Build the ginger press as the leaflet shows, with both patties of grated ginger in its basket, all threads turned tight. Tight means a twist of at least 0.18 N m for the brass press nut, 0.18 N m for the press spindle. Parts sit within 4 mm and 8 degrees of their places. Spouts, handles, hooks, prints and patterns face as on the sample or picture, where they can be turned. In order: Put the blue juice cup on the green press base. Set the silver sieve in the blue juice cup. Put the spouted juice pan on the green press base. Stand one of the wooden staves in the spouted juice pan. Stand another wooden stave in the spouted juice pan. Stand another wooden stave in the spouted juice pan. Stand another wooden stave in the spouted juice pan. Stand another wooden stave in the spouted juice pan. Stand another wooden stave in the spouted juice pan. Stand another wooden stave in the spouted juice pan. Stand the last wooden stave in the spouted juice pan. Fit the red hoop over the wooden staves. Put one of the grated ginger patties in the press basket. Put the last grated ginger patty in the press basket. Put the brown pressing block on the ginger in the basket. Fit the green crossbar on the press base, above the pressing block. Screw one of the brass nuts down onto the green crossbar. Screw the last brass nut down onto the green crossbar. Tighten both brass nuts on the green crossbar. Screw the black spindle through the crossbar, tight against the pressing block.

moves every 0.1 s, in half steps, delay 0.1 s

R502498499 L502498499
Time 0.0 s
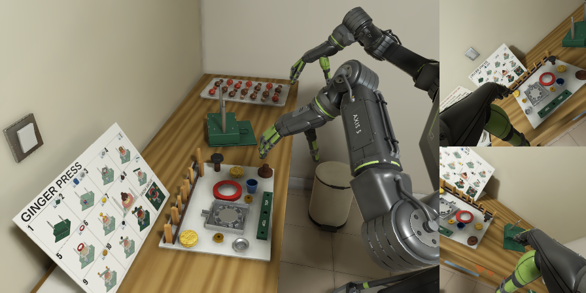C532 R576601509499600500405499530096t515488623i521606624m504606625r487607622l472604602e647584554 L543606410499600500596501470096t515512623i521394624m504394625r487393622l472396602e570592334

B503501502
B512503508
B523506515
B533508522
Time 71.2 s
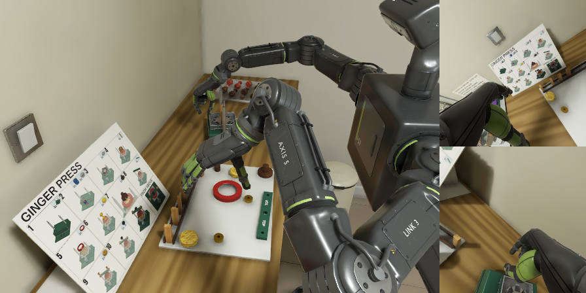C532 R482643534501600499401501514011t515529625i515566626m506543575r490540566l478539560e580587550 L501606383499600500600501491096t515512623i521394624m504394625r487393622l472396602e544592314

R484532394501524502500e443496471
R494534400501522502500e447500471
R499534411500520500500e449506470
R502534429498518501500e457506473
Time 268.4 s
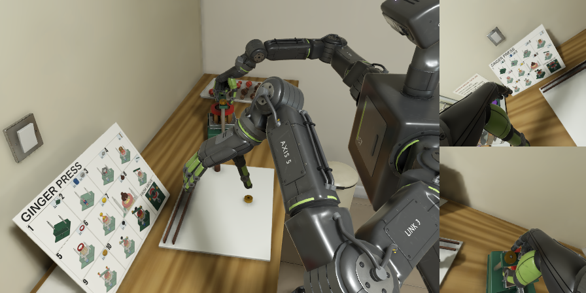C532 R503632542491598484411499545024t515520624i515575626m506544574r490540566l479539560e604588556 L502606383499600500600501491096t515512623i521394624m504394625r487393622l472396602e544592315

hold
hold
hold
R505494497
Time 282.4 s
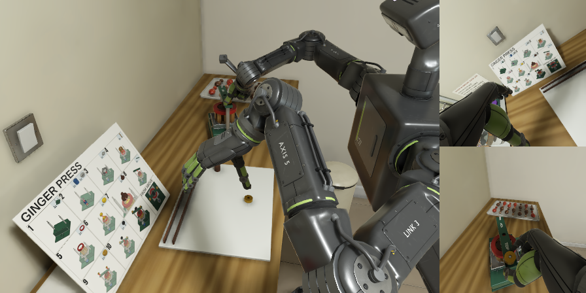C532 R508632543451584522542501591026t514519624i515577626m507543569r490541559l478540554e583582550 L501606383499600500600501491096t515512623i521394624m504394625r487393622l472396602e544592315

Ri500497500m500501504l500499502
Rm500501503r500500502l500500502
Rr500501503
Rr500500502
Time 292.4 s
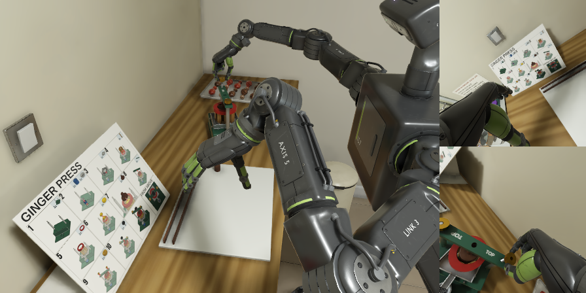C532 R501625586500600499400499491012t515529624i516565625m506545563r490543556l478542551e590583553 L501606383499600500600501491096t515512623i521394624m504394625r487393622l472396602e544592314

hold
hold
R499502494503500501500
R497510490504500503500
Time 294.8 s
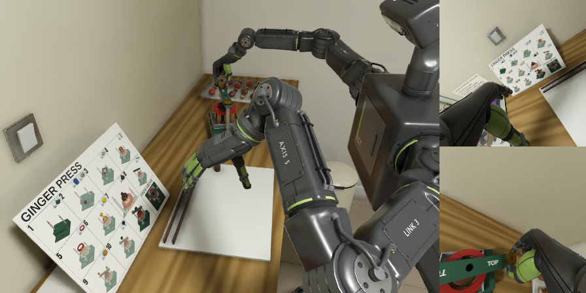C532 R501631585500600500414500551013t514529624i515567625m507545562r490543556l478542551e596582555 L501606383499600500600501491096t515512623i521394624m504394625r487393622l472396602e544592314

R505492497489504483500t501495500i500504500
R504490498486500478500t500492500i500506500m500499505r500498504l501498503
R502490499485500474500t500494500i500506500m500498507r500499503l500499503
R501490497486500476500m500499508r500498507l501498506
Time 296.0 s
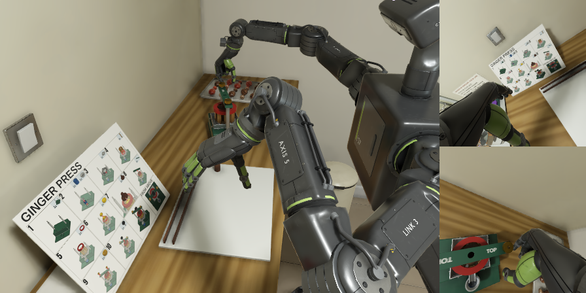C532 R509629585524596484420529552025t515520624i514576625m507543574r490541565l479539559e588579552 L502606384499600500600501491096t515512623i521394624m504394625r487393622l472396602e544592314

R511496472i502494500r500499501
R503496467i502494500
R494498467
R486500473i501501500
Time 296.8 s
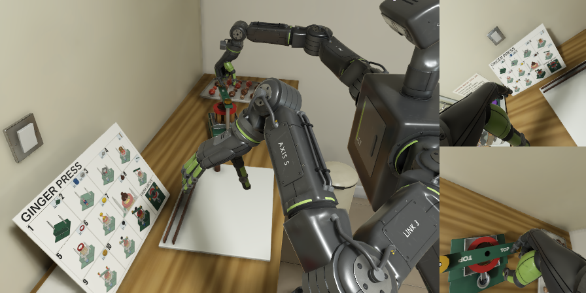C532 R506629577524596484419529551022t515520624i516570625m507543574r490540566l479539559e586578551 L501606383499600500600501492096t515512623i521394624m504394625r487393622l472396602e544592315

R483496511i499504500
R488498515i499504500
R494498519
R502498521
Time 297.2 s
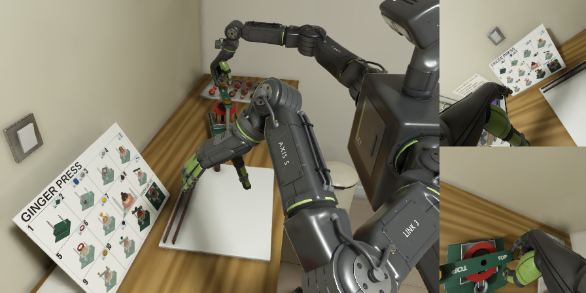C532 R502629580524596484419529551024t515520624i516575626m507543574r490540566l479539559e581578549 L501606383499600500600501491096t515512623i521394624m504394625r487393622l472396602e544592315

R509496522i499500500
R516496519
R520496512i499497499
R523496506i500495499
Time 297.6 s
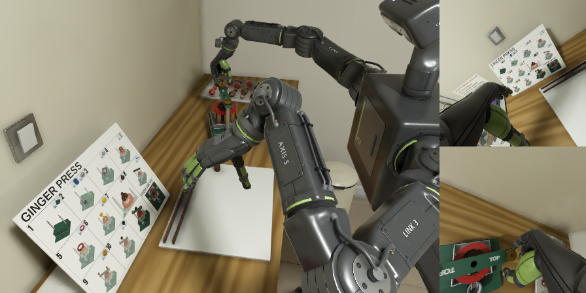C532 R503629585524596484419529551026t515520624i514579626m507543574r490540566l479539559e581579549 L501606383499600500600501491096t515512623i521394624m504394625r487393622l472396602e544592315

R527496500
R527498491i501494500
R522498482i501493500
R517496476
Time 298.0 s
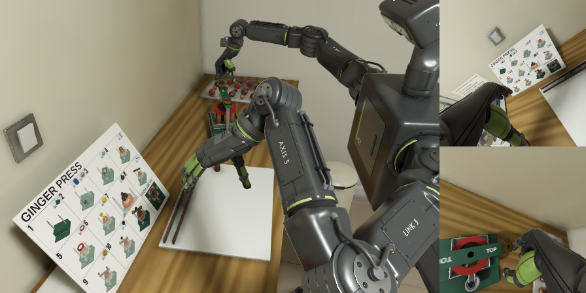C532 R509629585524596484420529552026t515520624i514577625m507543574r490540566l479539559e588580552 L501606383499600500600501491096t515512623i521394624m504394625r487393622l472396602e544592314

R511496470i502494500
R503496467i502496500e508492503
R496498471e502492499
R487498475i501502500
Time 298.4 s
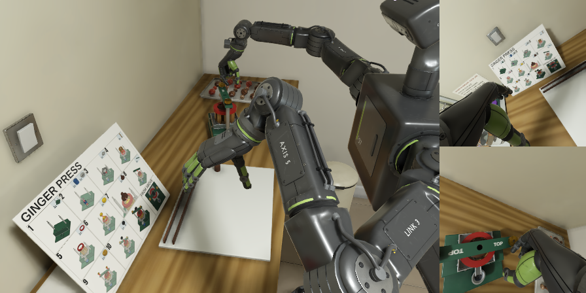C532 R510629580524596484419529552022t515520624i515569625m507543574r490540566l479539559e591579553 L502606383499600500600501491096t515512623i521394624m504394625r487393622l472396602e544592314

R482500482
R478500491i500505501
R479498497i499505501
R488496499i499506501
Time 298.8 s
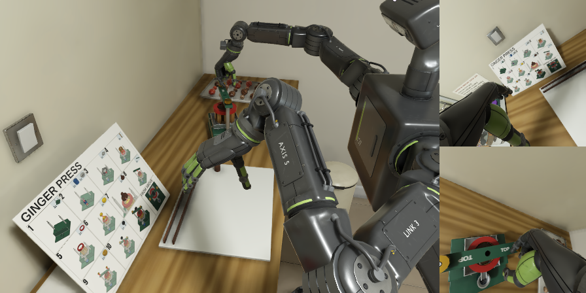C532 R506629577524596484419529551022t515520624i516571625m507543574r490540566l479539559e587578551 L501606383499600500600501492096t515512623i521394624m504394625r487393622l472396602e544592315

Ri499504500
hold
Ri499501500
hold
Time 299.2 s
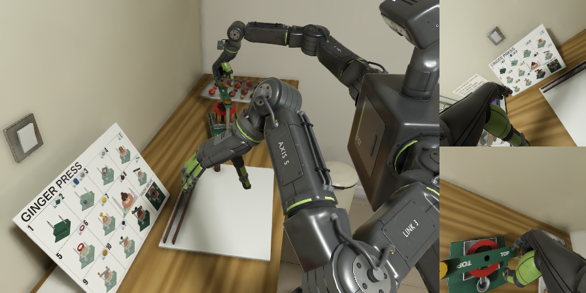C532 R505629577524596484419529551024t515520624i516575626m507543574r490540566l479539559e586578551 L501606383499600500600501491096t515512623i521394624m504394625r487393622l472396602e544592315

hold
R492496506
R482494514
R485496523
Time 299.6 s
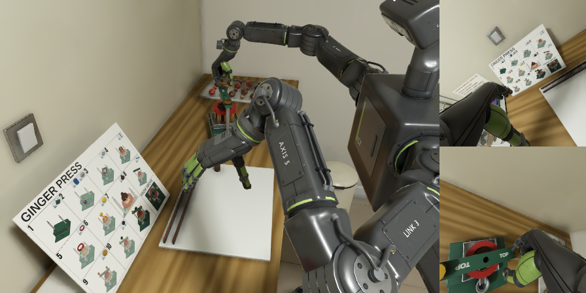C532 R503629579524596484419529551024t515520624i515574626m507543574r490540566l479539559e583578550 L501606383499600500600501491096t515512623i521394624m504394625r487393622l472396602e544592315

R494498528
R510498529i499500499
R522496525i499498499
R530496514
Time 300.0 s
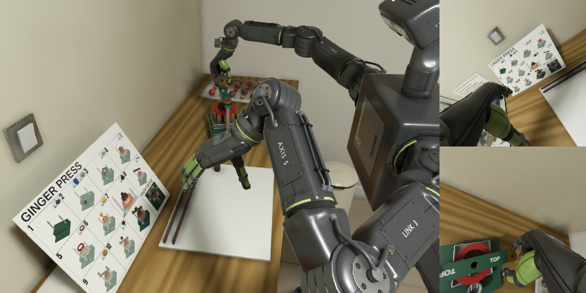C532 R503629585524596484419529551026t515520624i514577625m507543574r490540566l479539559e580579549 L501606383499600500600501491096t515512623i521394624m504394625r487393622l472396602e544592315

R532496502
R532496488i501496500
R527496477i501495500
R520496469
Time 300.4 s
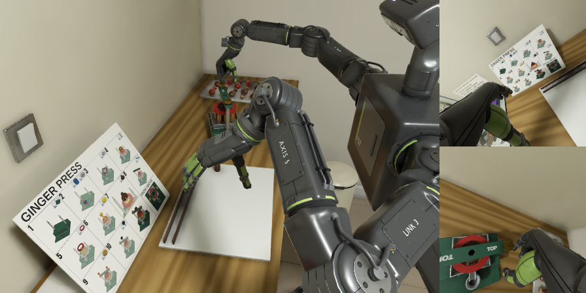C532 R510629585524596484420529552025t515520624i514576625m507543574r490540566l479539559e589580552 L502606383499600500600501491096t515512623i521394624m504394625r487393622l472396602e544592315

R510496461i502495500
R495498464e504492500
R482498469i501500500
R472498480i500502500
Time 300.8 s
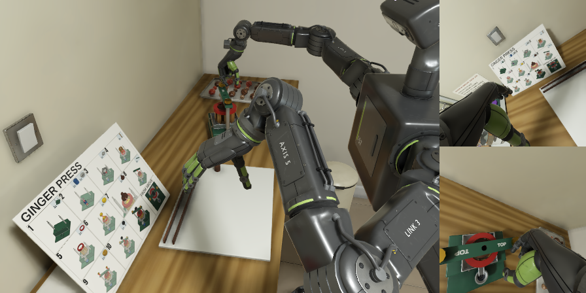C532 R509628578524596484419529552022t515520624i516570625m507543574r490540566l479539559e591579552 L501606383499600500600501492096t515512623i521394624m504394625r487393622l472396602e544592314

R470500495i500503500
R472498507
R479496515
R487496522i499502500
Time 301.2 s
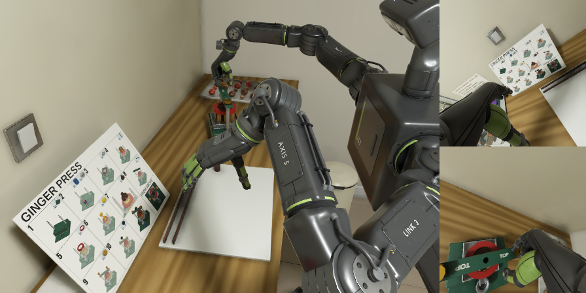C532 R502629579524596484419529551023t515520624i516573625m507543574r490540566l479539559e583578550 L501606383499600500600501491096t515512623i521394624m504394625r487393622l472396602e544592315

R496496527
R510496529
R522498525
R530498514i499498500
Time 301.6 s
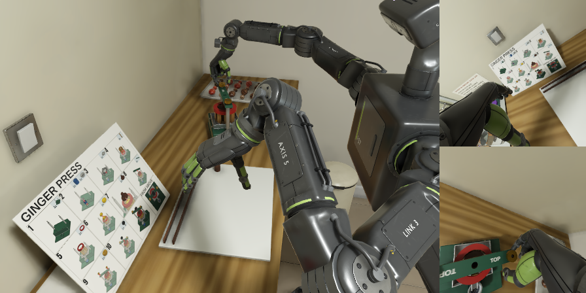C532 R503629585524596484419529551026t515520624i515577625m507543574r490540566l479539559e580579549 L501606383499600500600501491096t515512623i521394624m504394625r487393622l472396602e544592314

R533496503
R533496490i500495500
R529496478
R520496469i502494500
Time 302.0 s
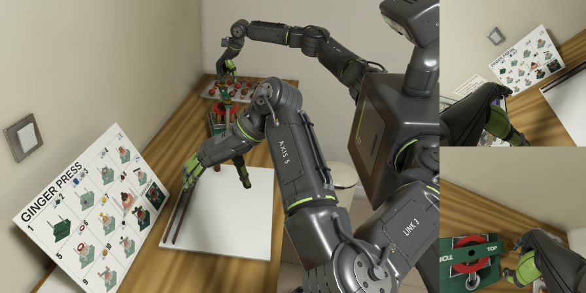C532 R510629585524596484420529552026t515520624i513577625m507543574r490540566l479539559e589580552 L502606383499600500600501491096t515512623i521394624m504394625r487393622l472396602e544592314

R510496461
R494496462
R482498469
R473500482i500502501e474486489
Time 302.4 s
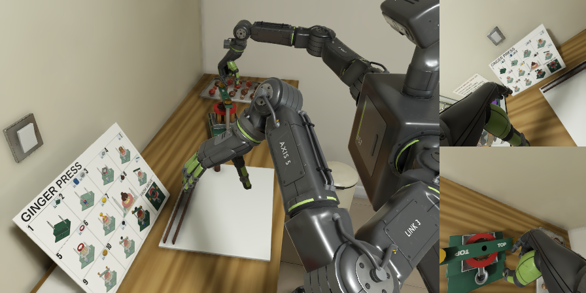C532 R509629578524596484419529552022t515520624i515570625m507543574r490540566l479539559e591580553 L501606383499600500600501491096t515512623i521394624m504394625r487393622l472396602e544592314

R470498495i500503501
R472496507i500504500
R479498515
R487496522
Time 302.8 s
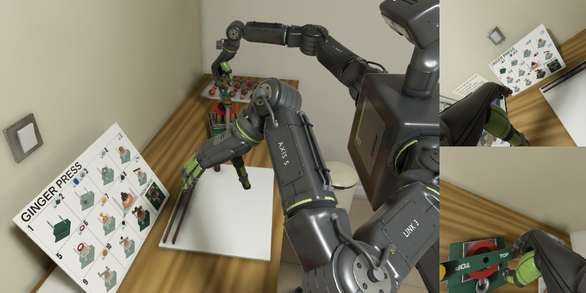C532 R502629579524596484419529551024t515520624i516573625m507543574r490540566l479539559e583578550 L501606383499600500600501491096t515512623i521394624m504394625r487393622l472396602e544592315

R496496527i499501500
R510496529
R522498525
R530498514
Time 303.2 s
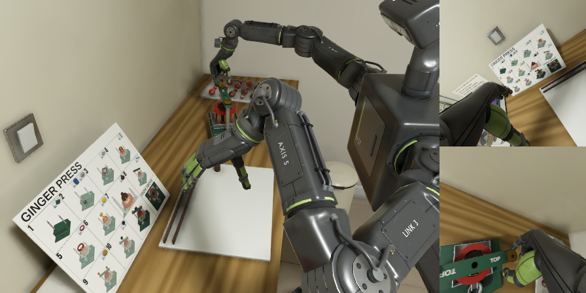C532 R503629585524596484419529551026t515520624i515577626m507543574r490540566l479539559e580579549 L501606383499600500600501491096t515512623i521394624m504394625r487393622l472396602e544592314

R536496504
R535496489i500495499
R529496478
R519496468i501494500
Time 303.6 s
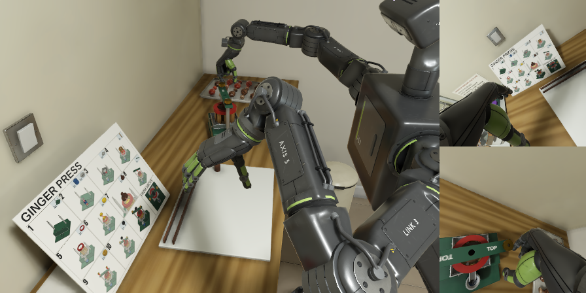C532 R510629585524596484419529552025t515520624i514576625m507543574r490540566l479539559e589580552 L502606383499600500600501491096t515512623i521394624m504394625r487393622l472396602e544592314

R508496462
R494498462
R482500469
R473500482i500503500e474486489
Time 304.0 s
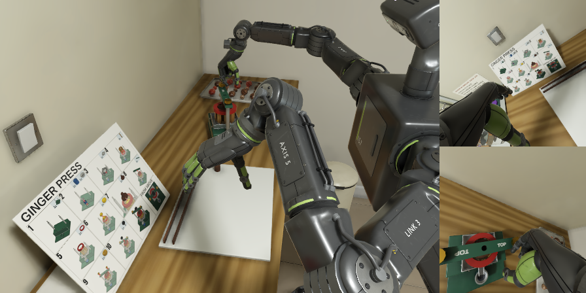C532 R509629578524596484419529552022t515520624i515569625m507543574r490540566l479539559e591580553 L501606383499600500600501491096t515512623i521394624m504394625r487393622l472396602e544592314

R471498492i500504500
R483496497i500505500
hold
hold
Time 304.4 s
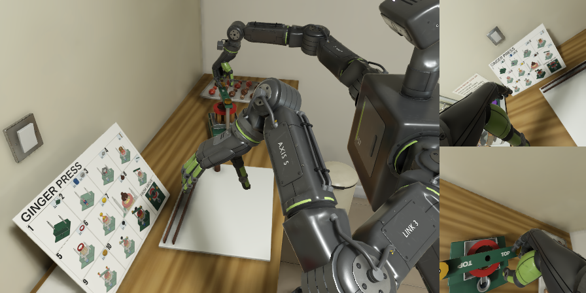C532 R504629577524596484419529551024t515520624i515574625m507543574r490540566l479539559e586578551 L501606383499600500600501491096t515512623i521394624m504394625r487393622l472396602e544592315

hold
hold
hold
R487496496502500504500
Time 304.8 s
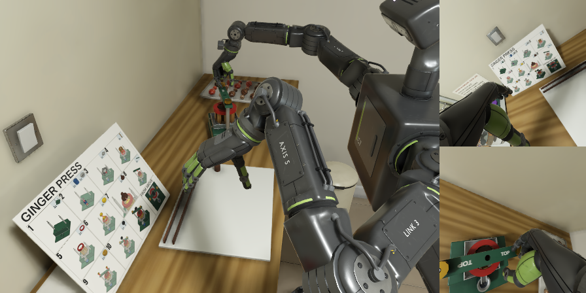C532 R505629577524596484419529551024t515520624i515574625m507543574r490540566l479539559e586578551 L501606383499600500600501491096t515512623i521394624m504394625r487393622l472396602e544592315

R473496496501500506500
R477498507501500511500
R489500522501500515500
R502500530502502521500
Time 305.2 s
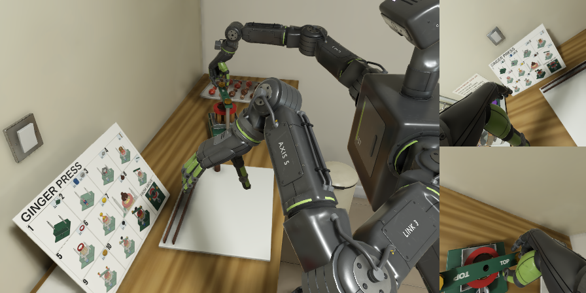C532 R499629579517597484417522552024t515520624i515574625m507543574r490540566l479539559e585579550 L501606383499600500600501491096t515512623i521394624m504394625r487393622l472396602e544592315

R510502529504502525500t500503500i500497500
R514504522518502522500t500506499i500495499r500500499
R512504510531502516500t500504500i500496500r500501500
R506500499522500509500t500504500i500497500r500501500
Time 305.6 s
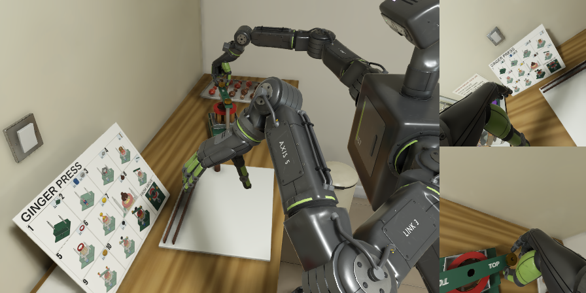C532 R501631585501600496416503554018t515524624i515570625m507543574r490540566l479539559e595583554 L502606383499600500600501491096t515512623i521394624m504394625r487393622l472396602e544592315

Rt500502501i500498501r500500501
Rt500503500i500497500
R501498497500500500500t500503500i500496500
Rt500504500i500495500
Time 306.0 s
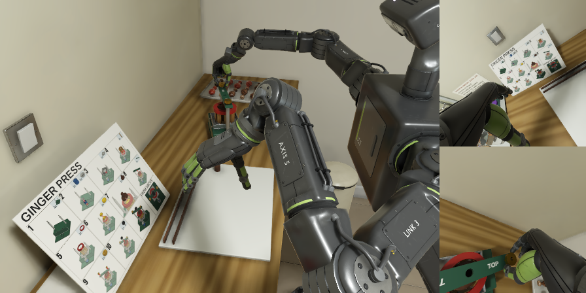C532 R501631585500600500416500554014t515526624i515568625m507543574r490540566l479539559e596583555 L501606383499600500600501492096t515512623i521394624m504394625r487393622l472396602e544592315

Rt500499500
Rt500504499i500496499r500500499
Rt501513496i502488496m500500497r500500497l500501498
Rt502521494i503480493l501500497
Rt502522493i503479492m500500497r500500497
Rt502522493i503478492m500500497r500500497l501501498
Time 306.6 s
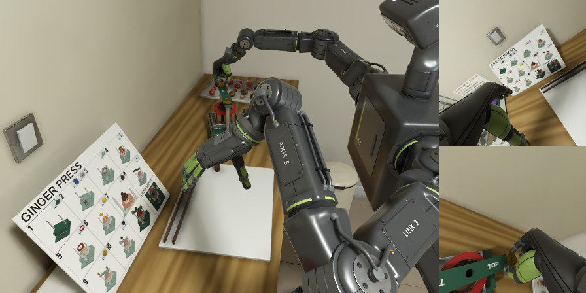C532 R501631585500600500416500554010t515529624i516565625m507543571r490540563l479539557e596583555 L501606383499600500600501491096t515512623i521394624m504394625r487393622l472396602e544592315

R504496498500502500500t502522493m500500497r500500497l501500498
R504496500499512503500t502523492i503477492m500500497r500500497l500500498
R504496500497526504500m500500497r500500497l500500498
R504496500494546505500m500500497l500500498
R506498499491566509500t502523492i504476491m500500497r500501497l500501498
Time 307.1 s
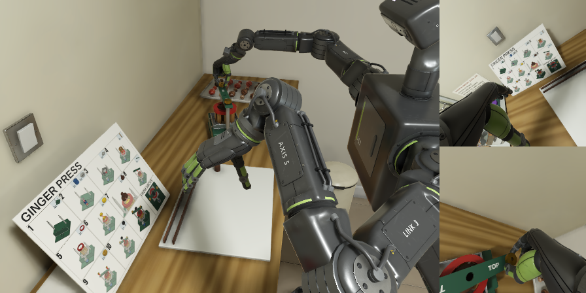C532 R500631585497600498424499565010t515530624i515565625m507544567r490540560l479540554e596583555 L501606383499600500600501492096t515512623i521394624m504394625r487393622l472396602e544592315

R509498500492574511500
R508496498494576510500m500501498l500501498
R510496497495576512500
R509496495497578513500m500501498r500501499l500501499
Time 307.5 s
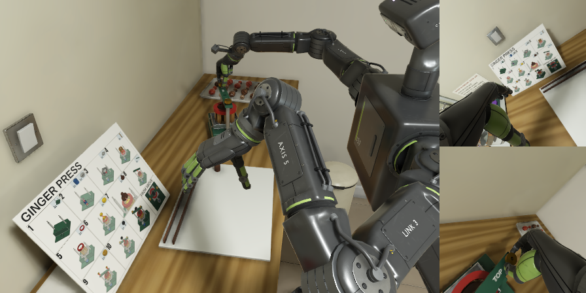C532 R500631585487599496469500595010t516530624i515566625m507544564r490541557l478541552e591582553 L501606383499600500600501491096t515512623i521394624m504394625r487393622l472396602e544592315

R511498495500578513500
R510496493502576513500
R509496491503574510500t499523492r499501499
R507496492503568510500
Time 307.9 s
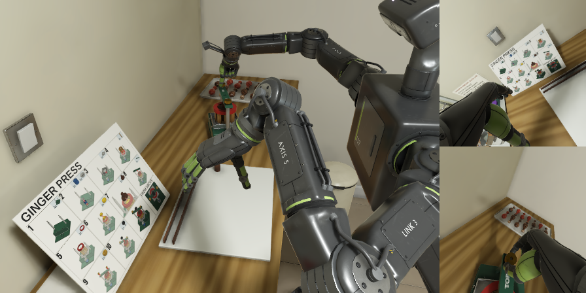C532 R501631585477597506526500596011t518529624i515565625m507545563r490542557l478541551e581580549 L501606383499600500600501491096t515512623i521394624m504394625r487393622l472396602e544592314

R507496492504554507500
R507496492502536504500
R507496492500518500500
hold
